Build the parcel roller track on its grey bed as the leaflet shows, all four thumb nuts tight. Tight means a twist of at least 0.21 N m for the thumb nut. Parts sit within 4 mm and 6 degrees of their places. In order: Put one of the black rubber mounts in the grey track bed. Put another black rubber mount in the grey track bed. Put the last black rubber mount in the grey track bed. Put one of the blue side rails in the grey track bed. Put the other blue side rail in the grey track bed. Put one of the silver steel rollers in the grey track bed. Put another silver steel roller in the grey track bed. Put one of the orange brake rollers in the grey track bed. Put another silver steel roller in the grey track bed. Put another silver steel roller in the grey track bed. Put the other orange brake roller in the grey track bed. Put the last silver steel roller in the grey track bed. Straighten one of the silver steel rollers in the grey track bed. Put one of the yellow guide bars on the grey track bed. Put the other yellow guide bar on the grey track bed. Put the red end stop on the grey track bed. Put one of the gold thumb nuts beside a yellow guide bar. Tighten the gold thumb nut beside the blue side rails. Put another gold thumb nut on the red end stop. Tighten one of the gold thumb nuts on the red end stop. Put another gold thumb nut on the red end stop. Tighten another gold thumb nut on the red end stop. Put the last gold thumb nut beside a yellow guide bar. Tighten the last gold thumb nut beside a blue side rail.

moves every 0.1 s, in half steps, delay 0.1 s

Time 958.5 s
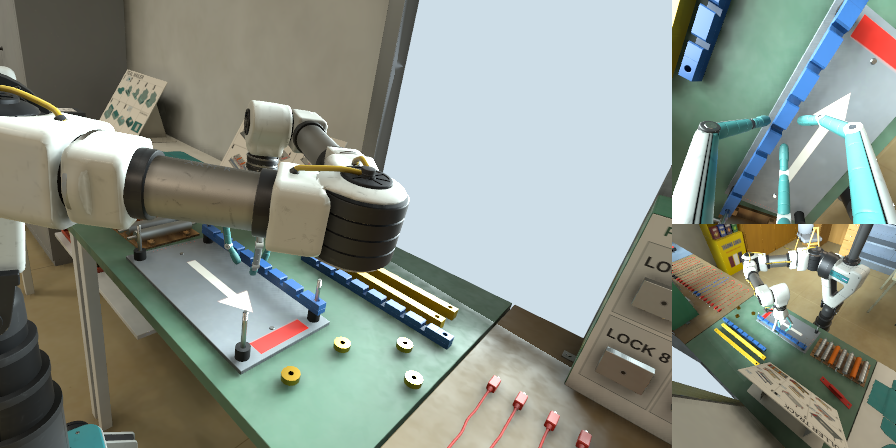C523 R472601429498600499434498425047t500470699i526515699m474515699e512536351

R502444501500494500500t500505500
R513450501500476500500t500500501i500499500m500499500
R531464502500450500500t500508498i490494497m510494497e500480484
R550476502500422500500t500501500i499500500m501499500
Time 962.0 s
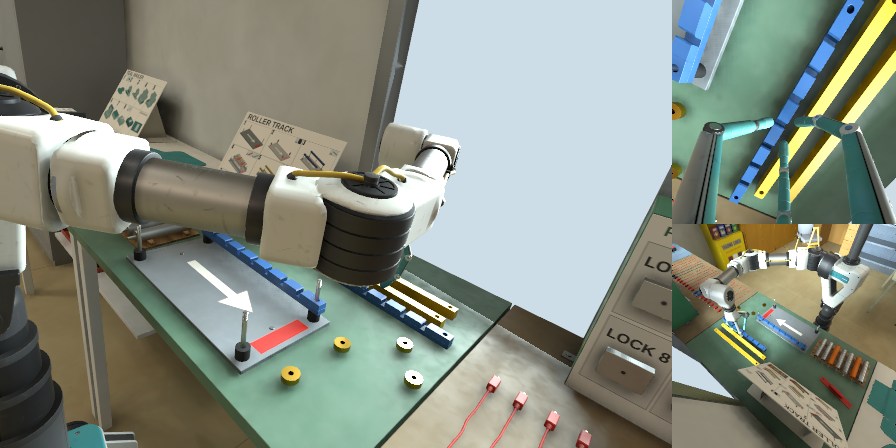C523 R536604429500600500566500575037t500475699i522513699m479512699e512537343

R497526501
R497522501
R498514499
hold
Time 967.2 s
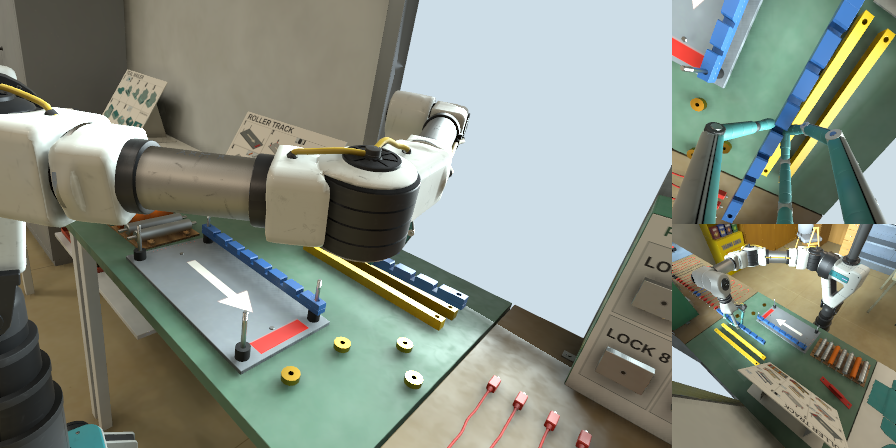C523 R536588429500600500566500575010t500478698i502504699m495505696e512529344

hold
hold
Rt499535486i473467479
R497498498
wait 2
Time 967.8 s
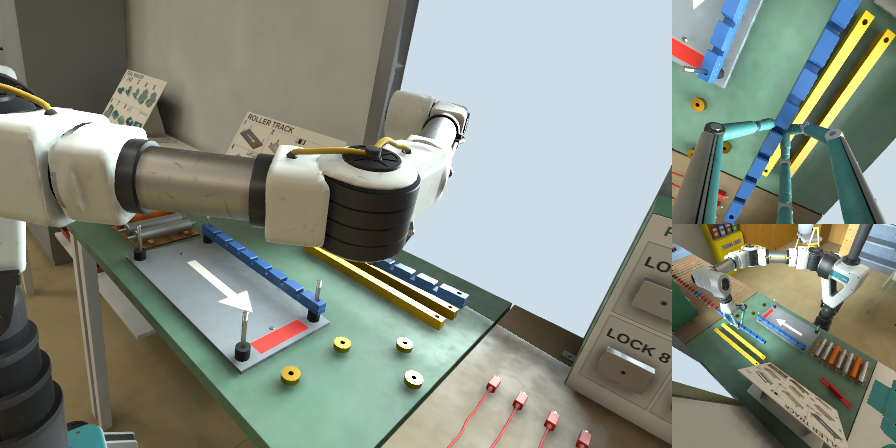C523 R536588429500600500566500575009t500478698i503504699m496505696e512529344

hold
B499501500
B496506500
B488515500
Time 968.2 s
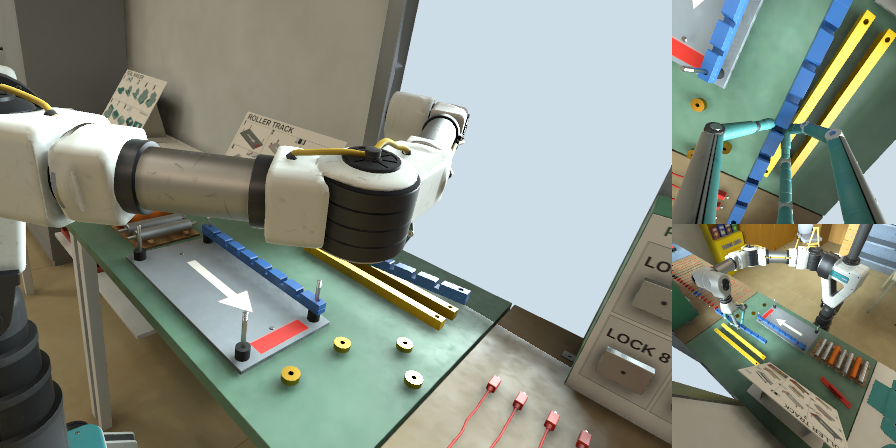C523 R536589429500600500566500575009t500478698i503504699m497505696e511530344

B480527500
R487488506 B473537500
B467543500
Rt499536486i473467478m527481483 B463547500
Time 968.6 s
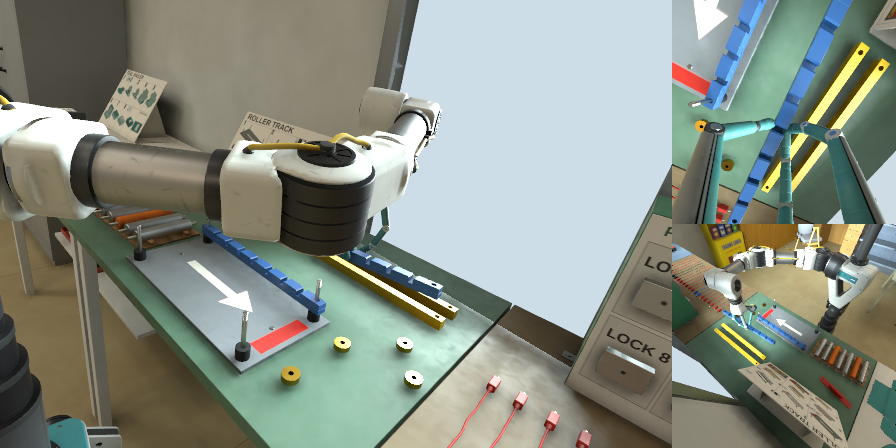C523 R518588433500600500566500575009t500478698i503504699m497505696e493529349

B463548500
B464546500
B467541501
B471535501
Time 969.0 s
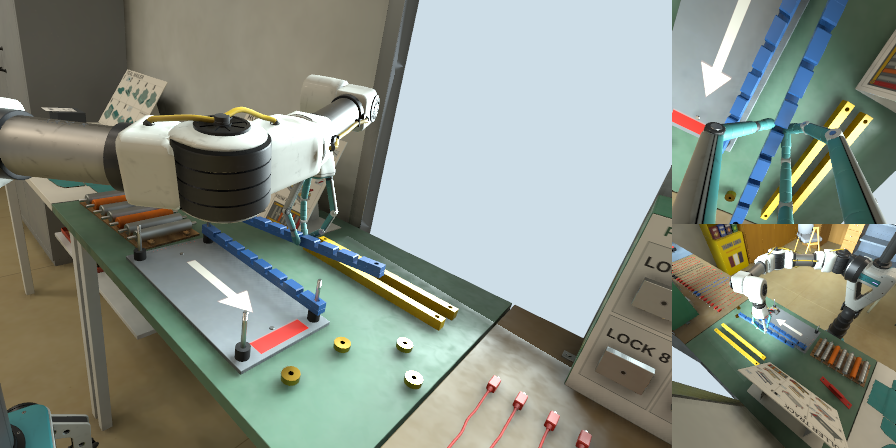C523 R492588440500600500566500575009t500478699i504504699m498505695e468529355

B478527500
B487517500
hold
hold
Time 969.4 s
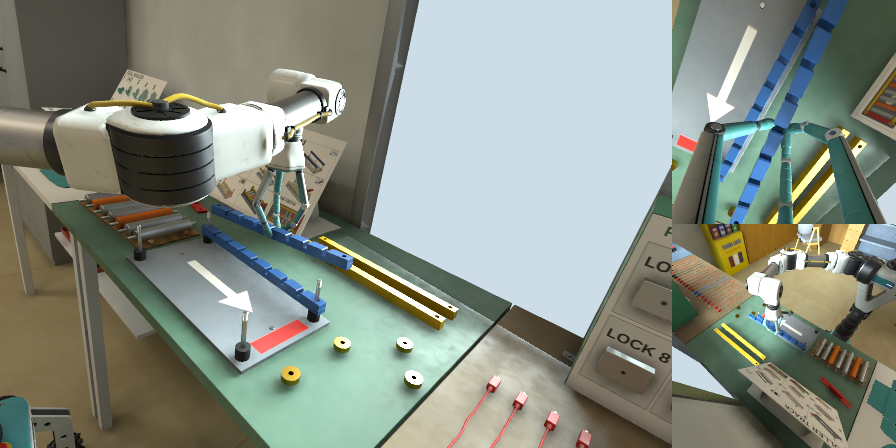C523 R482588442500600500566500575009t500478699i504504699m498505695e458530356

hold
hold
hold
Rt499536486i473467479
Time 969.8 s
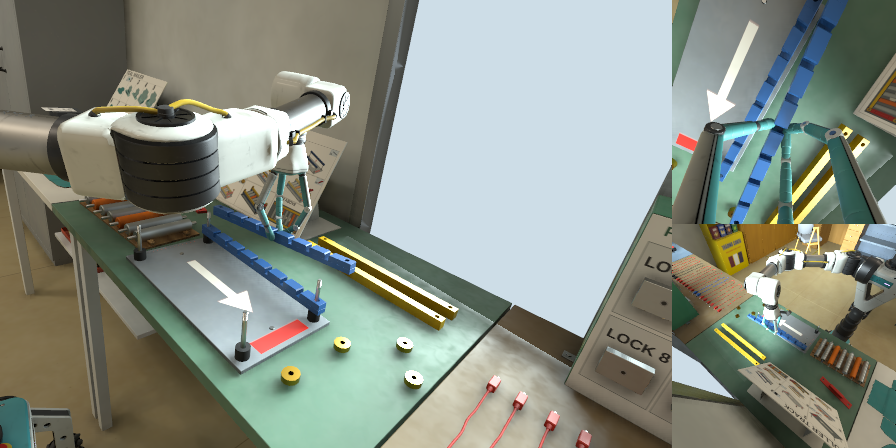C523 R483588441500600501566500575009t500478699i504504699m498505695e459530356

R492494505t499536486
Rt499536486
Rt499536486
Rt499536486
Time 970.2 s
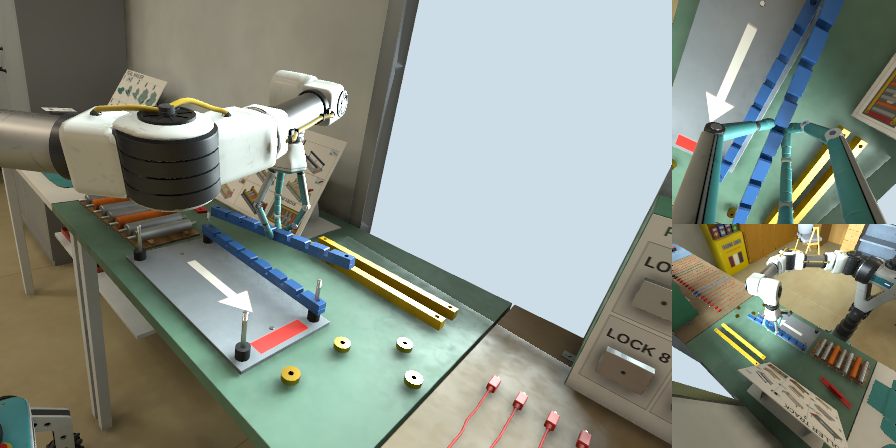C523 R483588441500600500566500575009t500478699i505504700m499505695e459529356

Rt499536486
Rt499536486
R495490497t499536486
R489476491t499536486
